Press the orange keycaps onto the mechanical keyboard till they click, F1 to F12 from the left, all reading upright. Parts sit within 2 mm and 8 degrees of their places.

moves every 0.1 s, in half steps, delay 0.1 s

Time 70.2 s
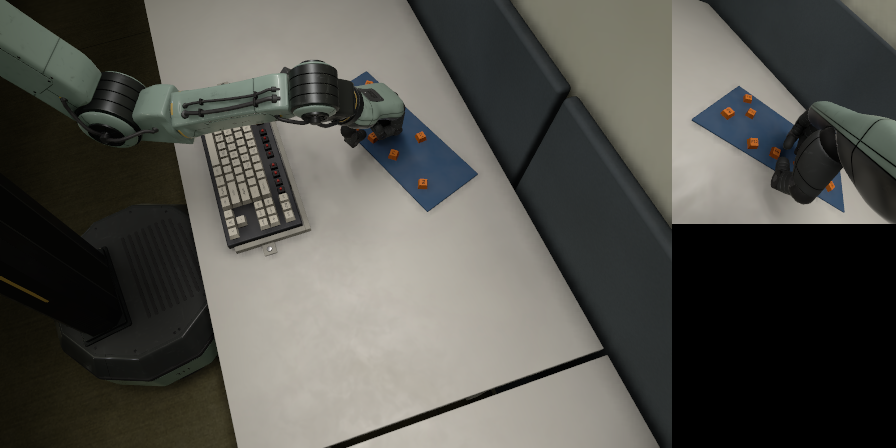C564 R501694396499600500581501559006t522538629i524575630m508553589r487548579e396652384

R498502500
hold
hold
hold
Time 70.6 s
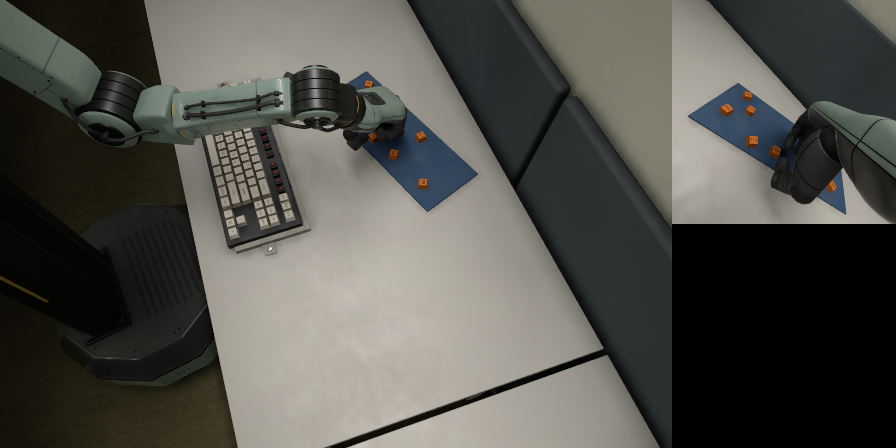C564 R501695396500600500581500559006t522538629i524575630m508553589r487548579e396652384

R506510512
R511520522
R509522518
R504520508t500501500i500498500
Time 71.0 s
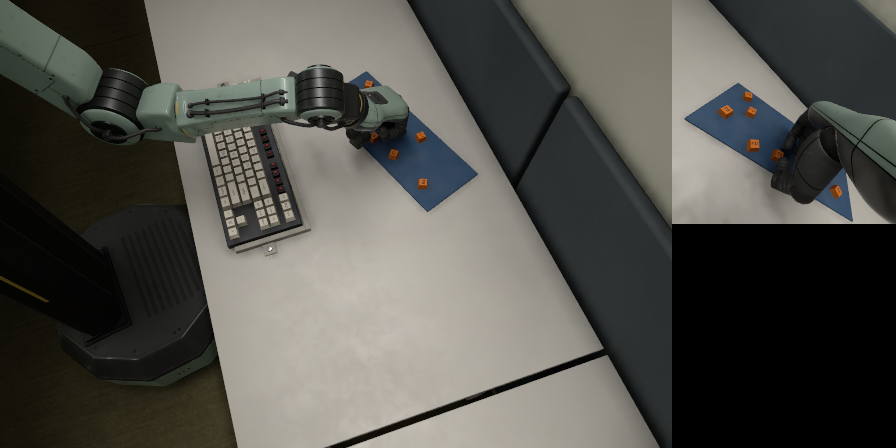C564 R503698399500600500581500559006t522538629i524575630m508553589r487548579e396652384

R502512502t500504500i501495500
R500506500
Rt500504500i501495500
Rt500503500i500495500
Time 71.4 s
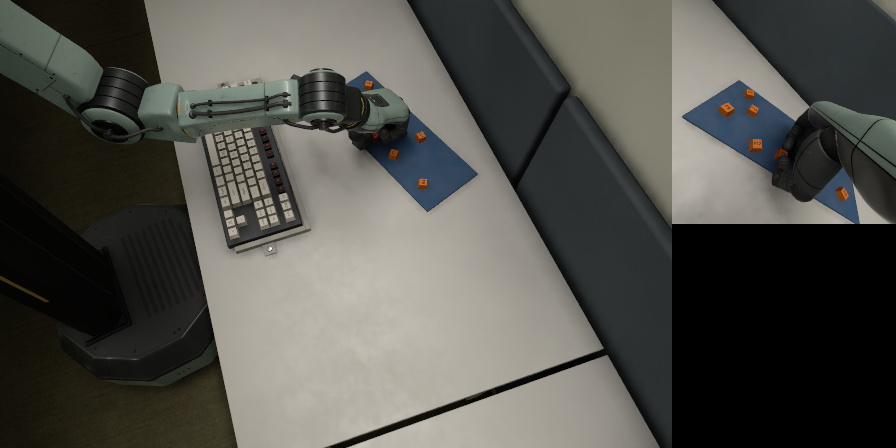C564 R503700399500600500581500559001t522541629i524571631m508553589r487548579e397652385

Rt500500499i500498499
Rt500502498i500497498m500500497r500500497
R498498500m501500496r500500496
R498474500t501504498i501495498
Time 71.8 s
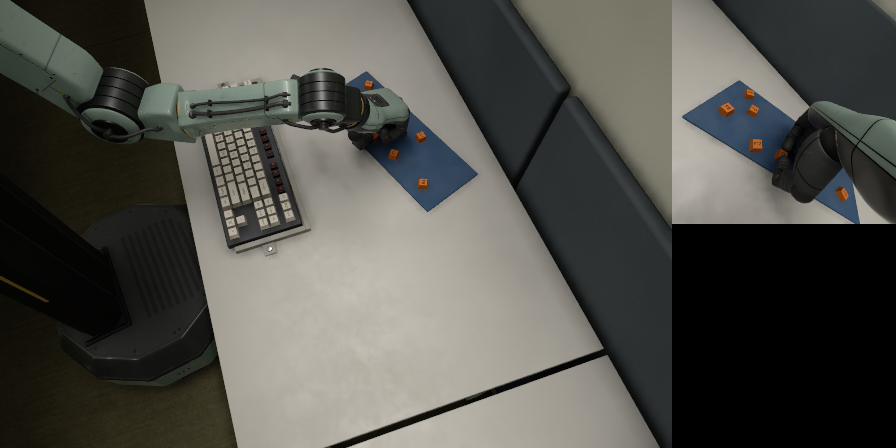C564 R503700399500600500581500559001t522541629i524570631m508553588r487548578e396652385

R496450500m500500496r500500497
R482446501500504500500m500500496r500500497
R462458501500510502500t500504498m500500496r500500497
R436470504500514502500m500500496r500501497
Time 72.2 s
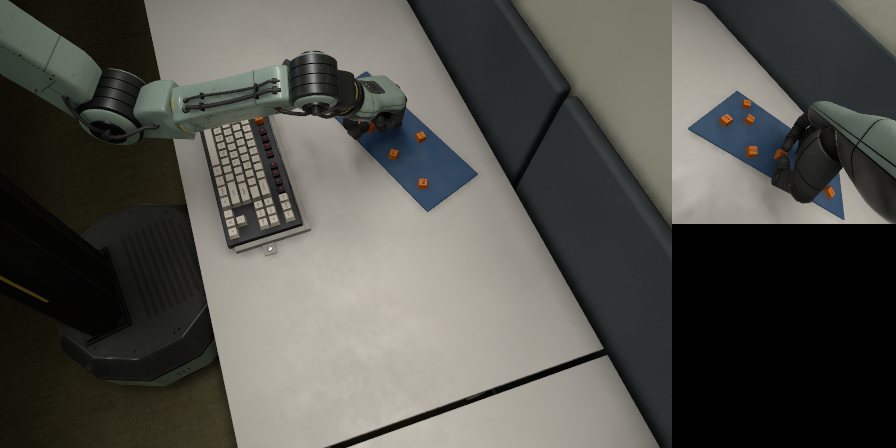C564 R500690399500600500582500557001t523541629i524570631m508553582r487548574e395652385

R414478507500518500500
R398488508500522500500m500501497r500501498
R388498506500526502500
R382506508500528502500m500500499r500501498
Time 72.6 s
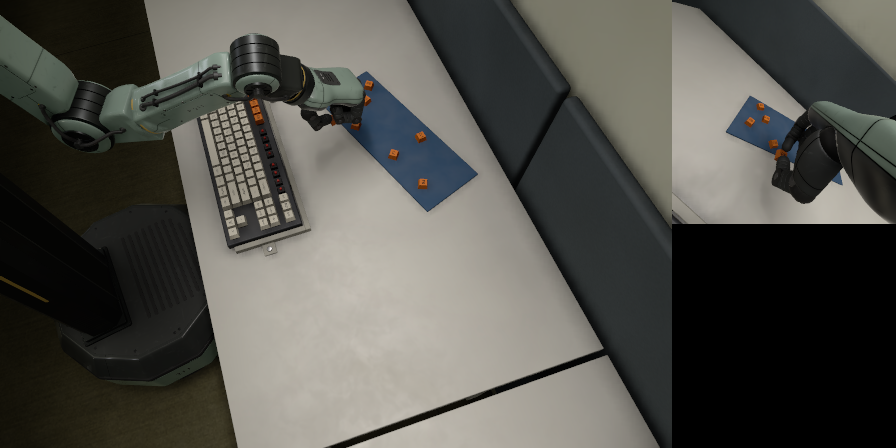C564 R481686400501600500590499544002t522540629i525570631m508554578r487550571e379661387

R378510508500528502500
R386512508500524504500
R402514507500520504500
R430518504500516502500
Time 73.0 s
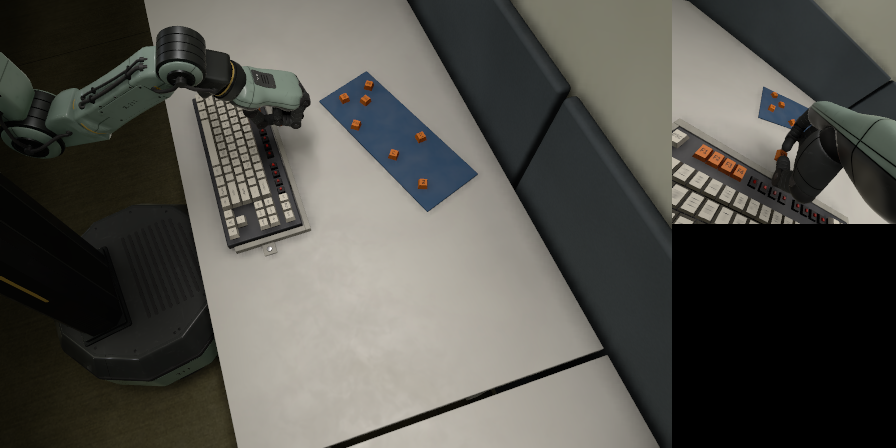C564 R456688402501600500597499525002t522540629i525570631m508553578r487550569e352667390

R458522501500510502500
R480516501
R492508500
hold
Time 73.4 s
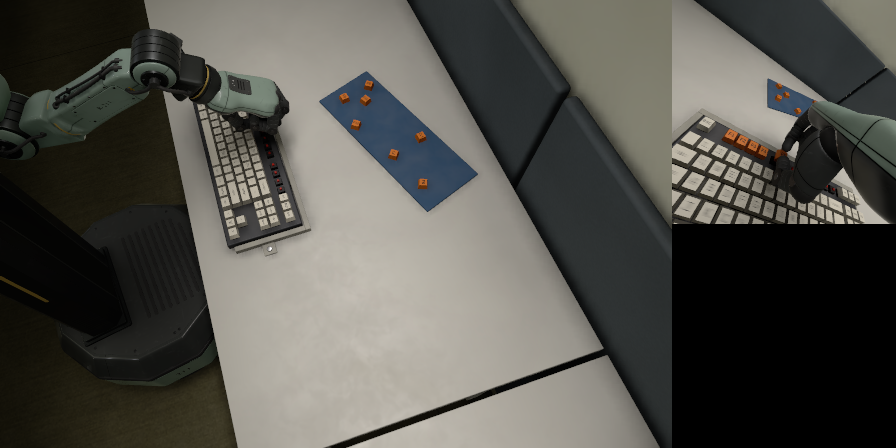C564 R447691402500600500598500519002t522540629i525570631m508553578r487550569e339667390

hold
R502506502
R502512502t500503499i500497499
R502514502500502500500t500501500i500499500
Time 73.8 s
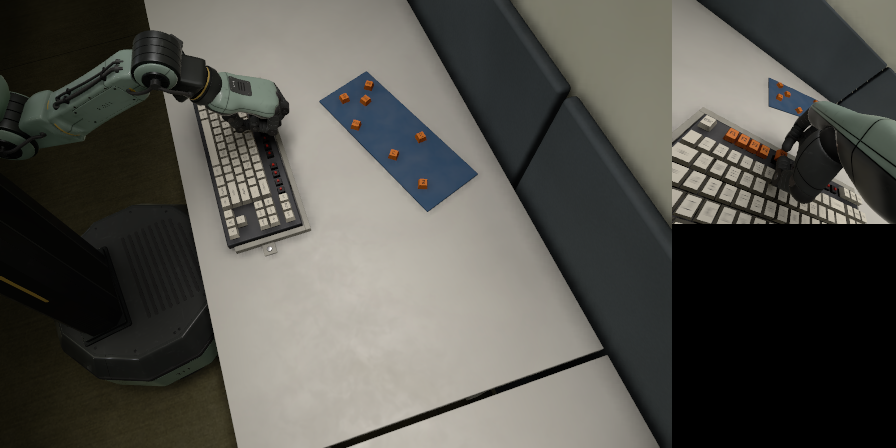C564 R448692403500600500598500519002t522540629i524570631m508553578r487550569e339667390

R500512500t500499500i500501500
hold
R500502500t500499500i500502500
Rt500497500i499504500m500499504r500499504
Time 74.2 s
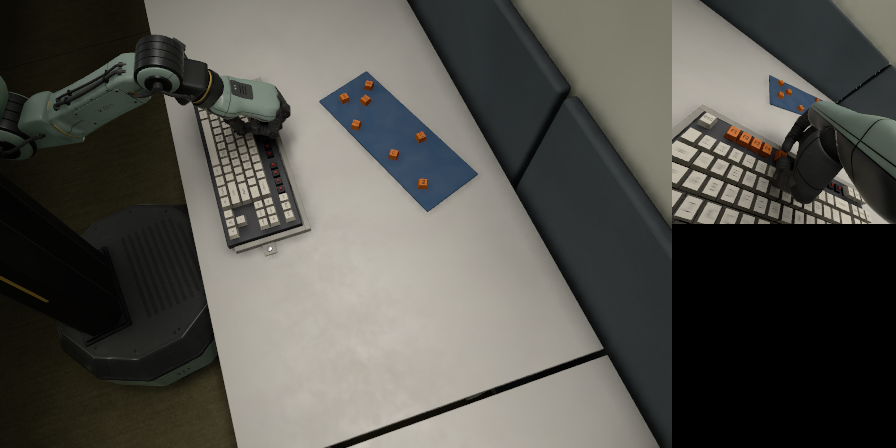C564 R448694403500600500598500518003t522540629i524570631m508553578r487550569e338667390

Rt500498500m500500507r500499506
Rt500499500m500500507r500499507
Rm500500506r500499505
R500498500m500500502
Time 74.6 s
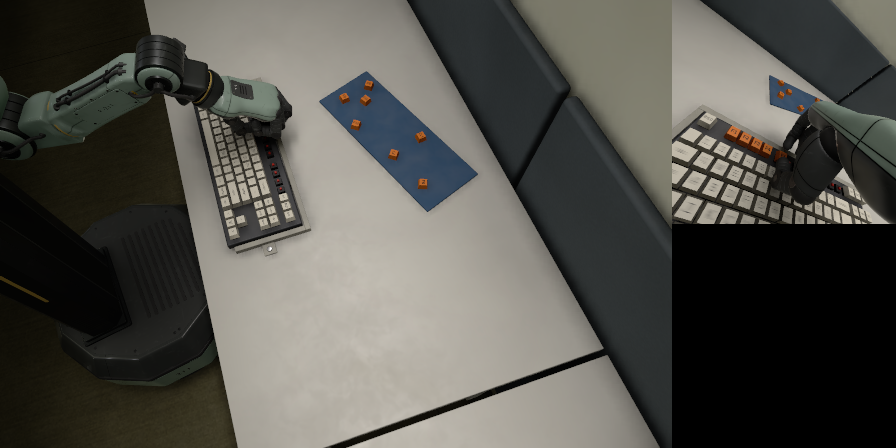C564 R448694403500600500598500518006t522538629i524574631m508553585r487549576e338667390

R500492500500496500500m500500502
R500484500500494500500r500500501
R508488504m500500502r500500501
R516498505500498500500m500500502r500500502
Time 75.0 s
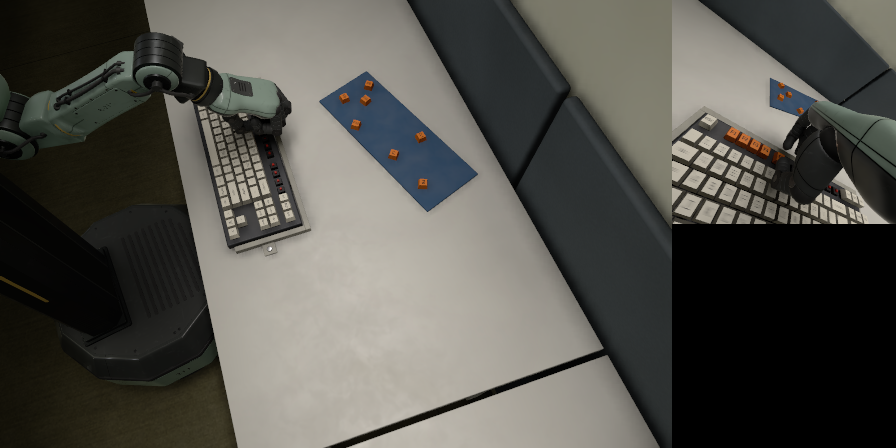C564 R448692403500600500598500521006t522538629i524574631m508553587r487549578e339667390

R512510506
R504518502
R500524500
R500526498
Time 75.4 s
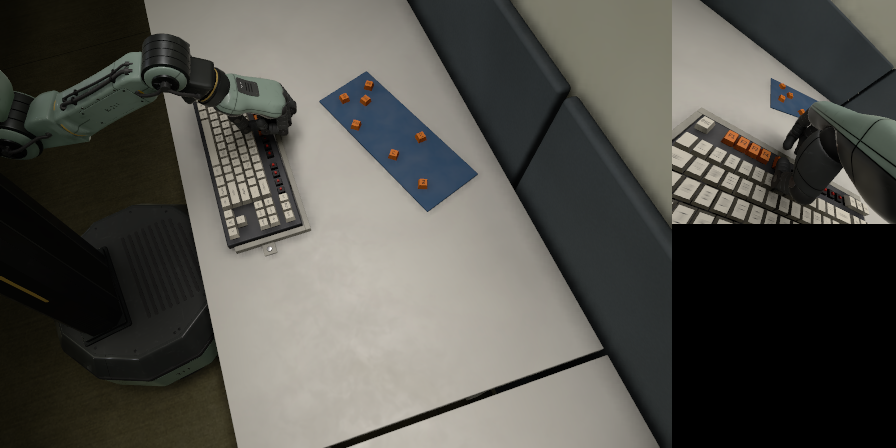C564 R450694404500600500598500521006t522538628i524574631m508552589r487548580e341667390

R500526500
Rt500500503
hold
hold
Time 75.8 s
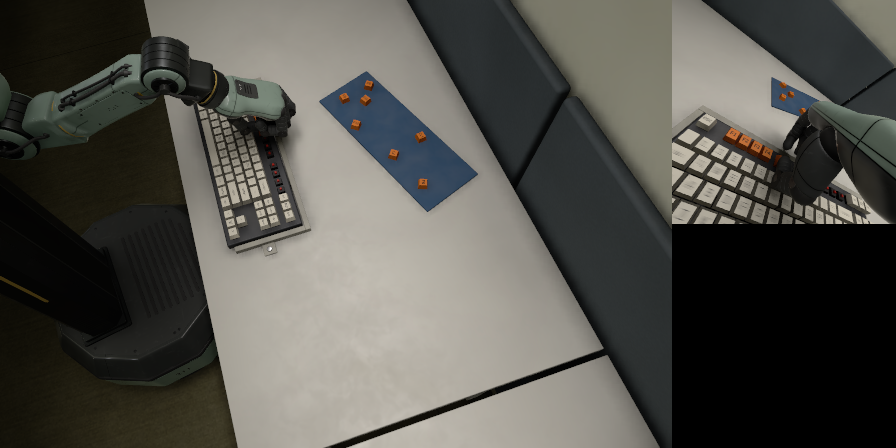C564 R449695404500600500598500521005t522539625i524574631m508552589r487548580e341667390

R504502500t500500504
R504484500t500500505
R506474498t500499505
R508468496500502500500t500499501
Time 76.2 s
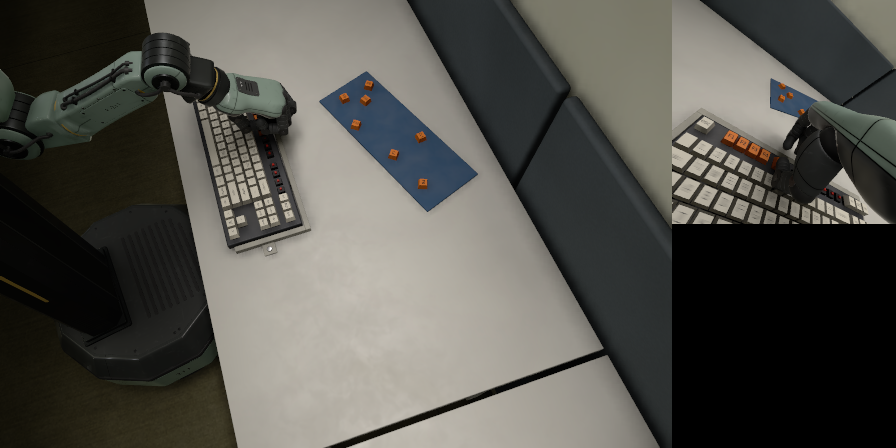C564 R450693404500600500598500521006t522539630i524574631m508552589r487548580e342668390

R526472487500504500500t500500499
R549478476500508500500t500500498
R579486463500512500500
R600490452498516500500t500500499
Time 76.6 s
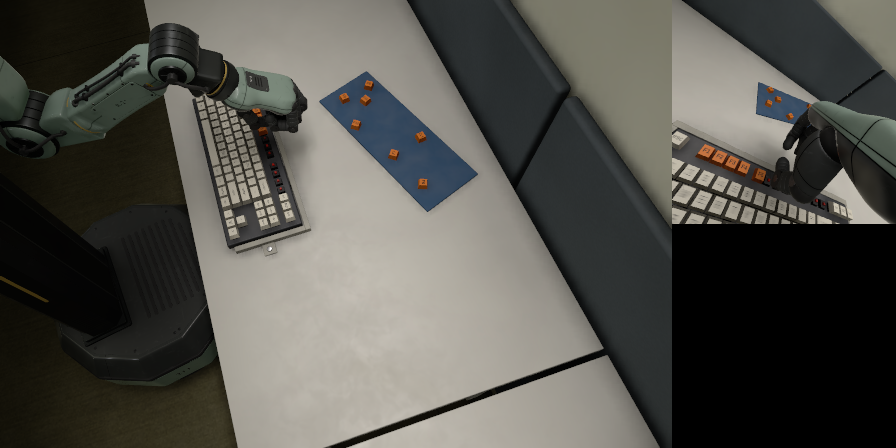C564 R458687400500600501599500517006t522538629i524574631m508552589r487548580e350667390

R612492446498520500500
R618496444500520498500
R622498444500520498500
R622500442498522498500
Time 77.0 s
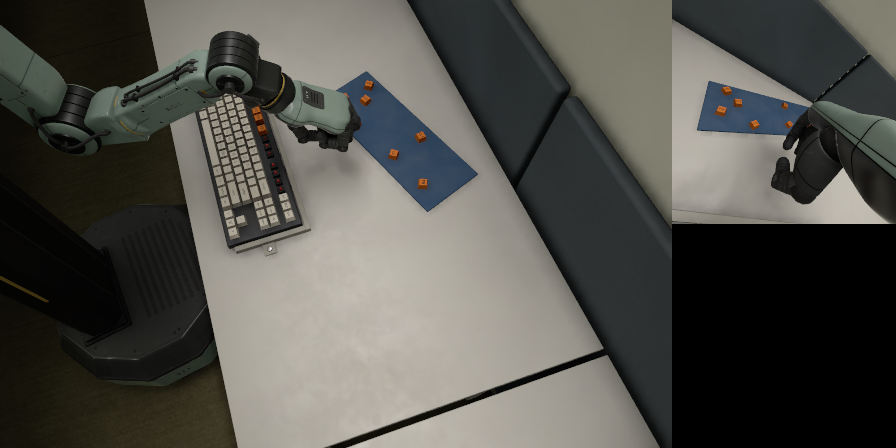C564 R483686388499600501600501503006t522538629i524574631m508553589r487548580e372663388

R618504444498520496500
R612508448498518496500
R600514454500518496500
R587522459500516496500
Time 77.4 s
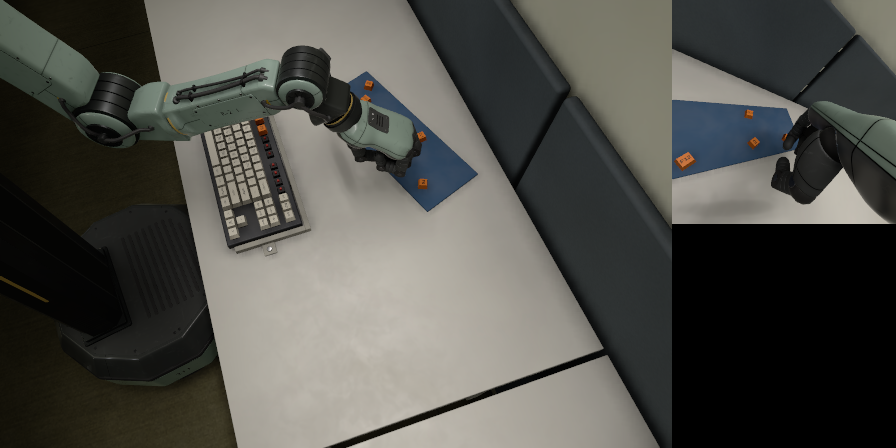C564 R509688376499600500599501488006t522538629i524574631m508553589r487549580e394653384

R563530470498510496500
R539534483498506496500
R518524493
hold
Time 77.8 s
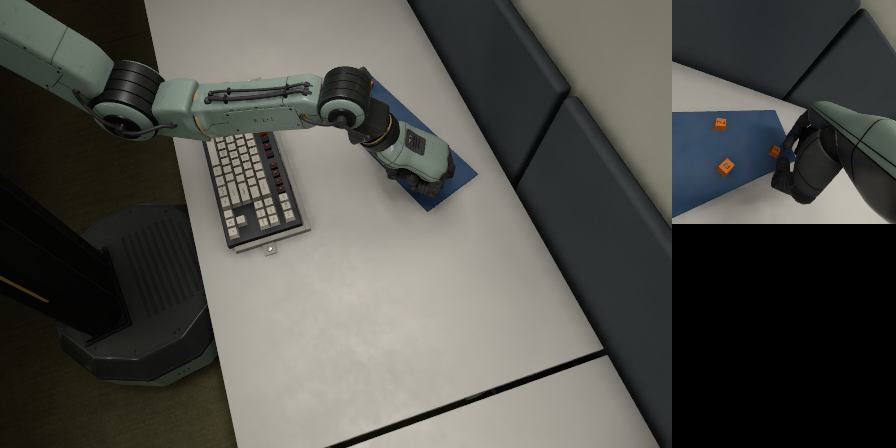C564 R521694370499600500598501481006t522538629i524574631m508553589r487549580e405645382

hold
hold
R514514504500502500500
R524524507
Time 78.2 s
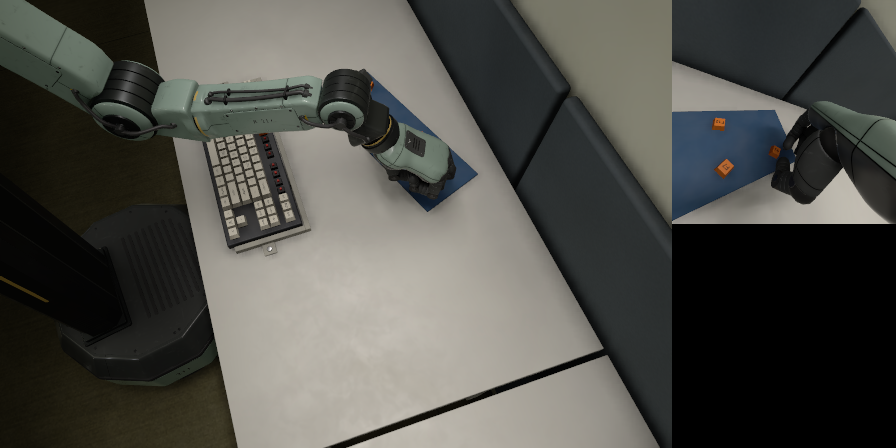C564 R521695370500600500598500481006t522538629i524574631m508553589r487549580e405645382

R518524507
R508520502t500501500i500497499
R502510500t500505500i501494500
R500504500
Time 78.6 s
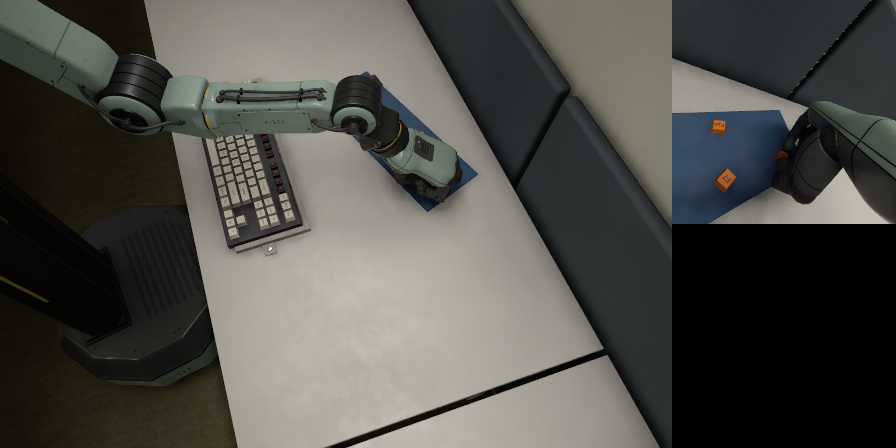C564 R525700371500600500598500480005t522539629i524573631m508553589r487549580e409642382

Ri501495500
Rt500500499i500498499
R500504500t501502498i501496497m500500498r500500498
Rt501503498m500500496r500500496
R498498500t501504498i501496498
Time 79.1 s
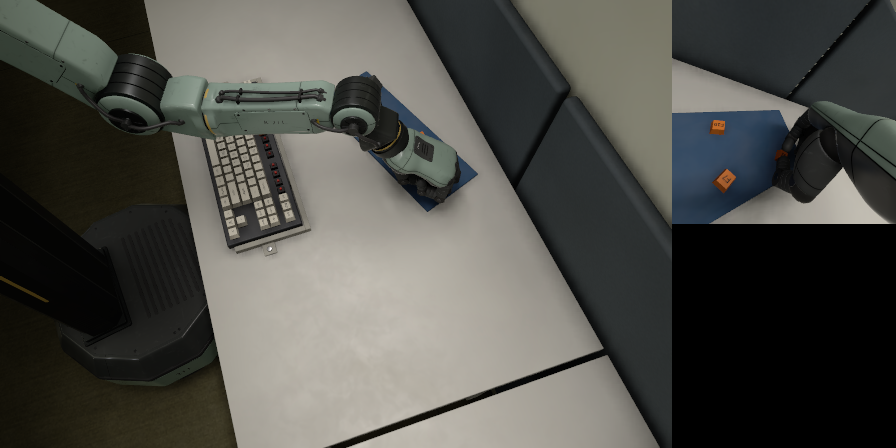C564 R525700371500600500598500480001t522540629i524570631m508553589r487549579e409642382

R498476500m500500496r500500496
R496452502m500500496r500500497
R484446507500498500500m500500496r500500497
R464456513500494500500m500500496r500501497
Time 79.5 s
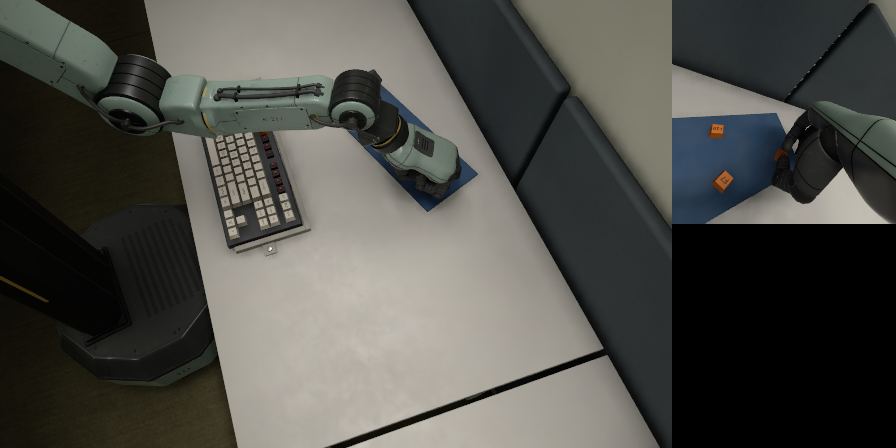C564 R525695371500600500598500480001t523540628i525570631m508553583r487549574e408643382

R441468520500490500500
R419478529500488502500m500501497r500501497
R399490538500486502500
R389496540500484502500
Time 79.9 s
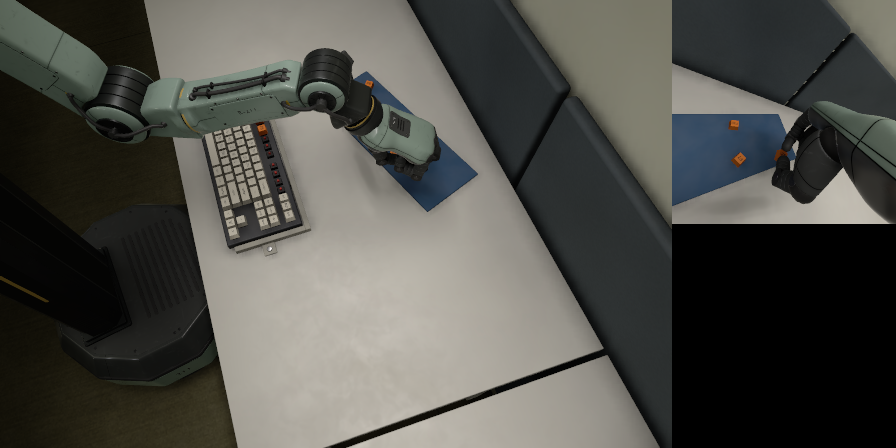C564 R512687375501600500599499487002t523540628i525570631m508553579r487550571e398651384

R383500542500482502500
R385502542500482504500
R385504542502484504500
R385504542502484504500
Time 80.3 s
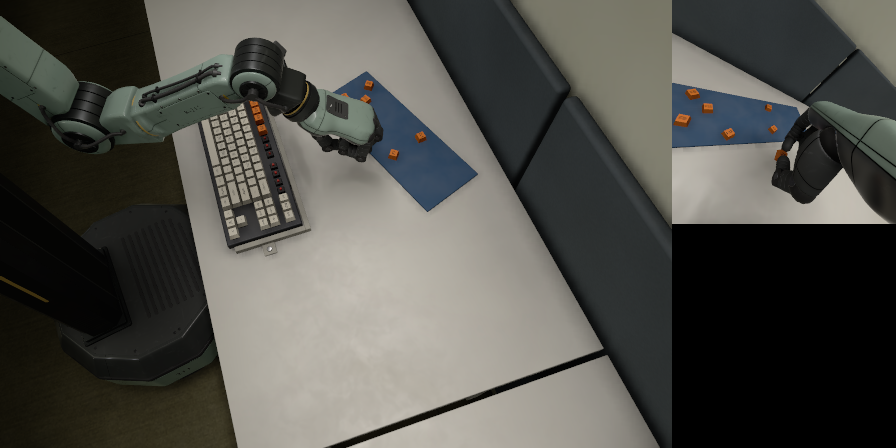C564 R487686384501600499600499499002t523540628i525570631m508554578r487550569e377661387

R383508542500482504500
R387510542500482502500
R401514535502486502500
R421516529502488504500
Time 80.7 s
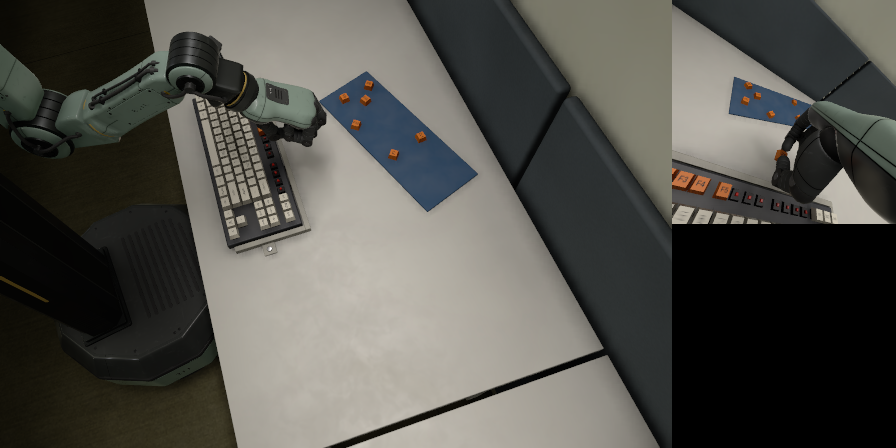C564 R462687393501600499599499512002t523540628i525570631m508554578r487550569e354667389

R445520520500490504500
R466522513
R484514507
hold
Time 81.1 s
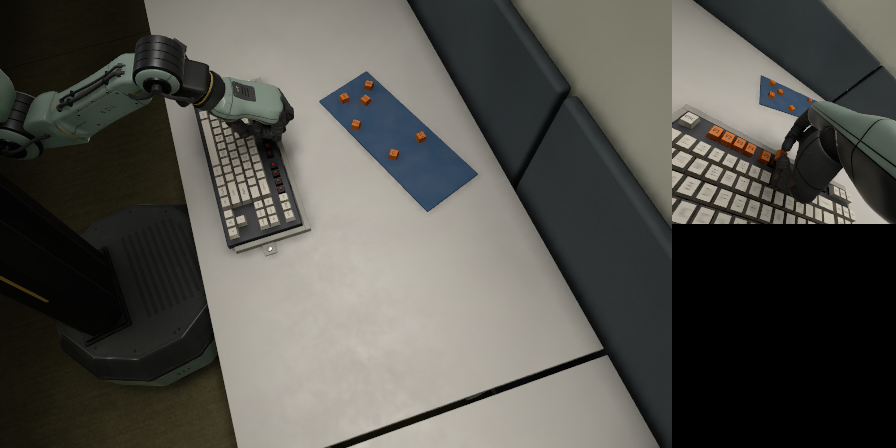C564 R449691398500600499598500518002t523540628i525570631m508554578r487550569e341667390

hold
hold
R502508498
R502514498t500503499r500501500
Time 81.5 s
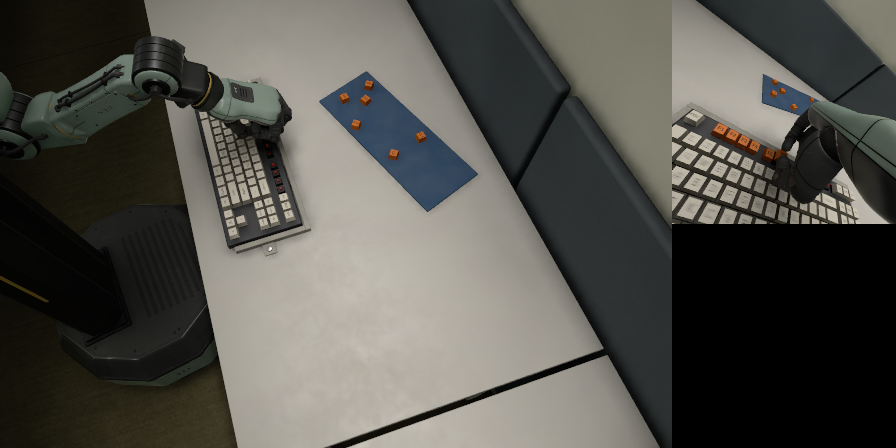C564 R449692398500600500598500518002t523540628i525570631m508554578r487550569e341667390

R500514500t500501500i500499500
R500510500t500499500i500501500r500499500
R500506500r500499500
Rt500499500i500502500
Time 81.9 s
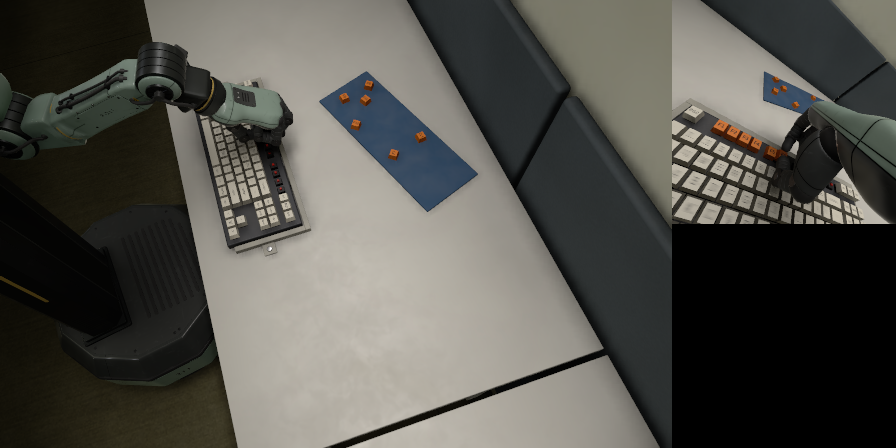C564 R449694398500600500598500518002t522540629i525570631m508554578r487550569e340667390

Rt500498500i500502500
Rt500497500i500503500
hold
hold
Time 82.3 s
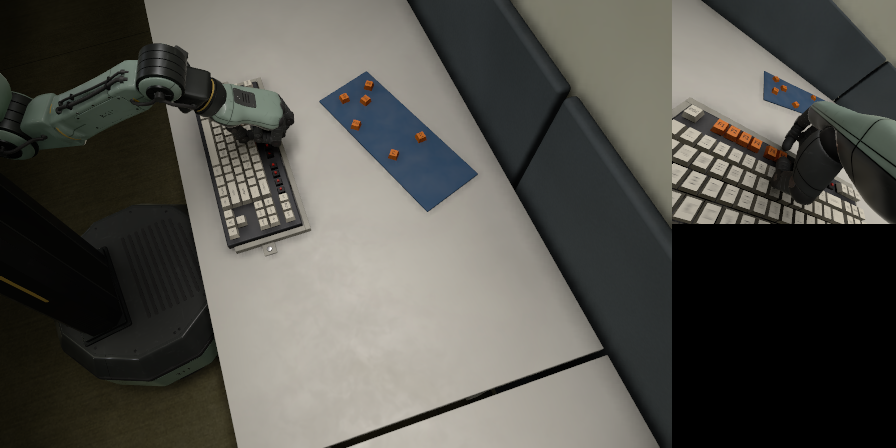C564 R449695398500600500598500518005t522538628i525572631m508554578r487550569e340667390

R500492500500496500500
R502484500500492500500
R510488504i499501500m500499504r500499503
R516498505t500501500m500499507r500499507
